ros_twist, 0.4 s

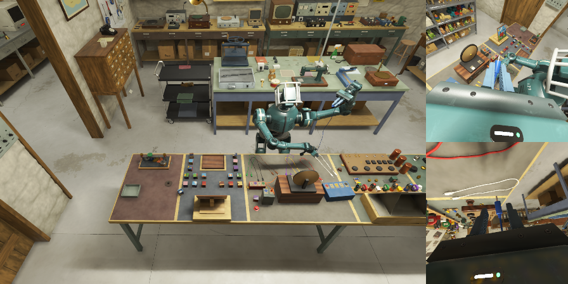R 297 300 938, -23 66 -71, -94 -35 -2, 40. L 303 270 1492, 44 -76 -48, -86 -50 1, 11. Base. Camera 1689 -625 2500, -71 -1 -71, 0 100 -2

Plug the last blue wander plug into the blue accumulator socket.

right_twist: {linear: {x: 0.000, y: 0.001, z: -0.001}, angular: {x: 0.00, y: 0.00, z: 0.00}}
right_gripper: {position: 0.000}
left_twist: {linear: {x: 0.000, y: 0.000, z: 0.000}, angular: {x: 0.00, y: 0.00, z: 0.00}}
left_gripper: {position: 0.001}
cmd_vel: {linear: {x: 0.000, y: 0.000}, angular: {z: 0.000}}
